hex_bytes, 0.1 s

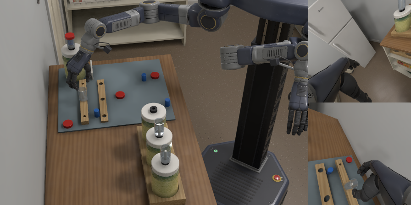R -303 1178 1411, 0 100 0, -70 0 -71, 47, tips 15 16 124, 24 77 125, 7 77 125, -10 40 66, -22 39 60. L 466 1074 1091, 0 100 0, 22 0 98, 96, tips 15 12 123, 21 -106 124, 4 -106 125, -13 -107 122, -28 -104 102. Base. Camera 2158, 0 67 74, 100 0 0

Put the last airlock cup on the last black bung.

7FA806814800800800839800800800800800800800800800800800800800800800800800800800800800000800800800800800800800800800800800800800800800800800800
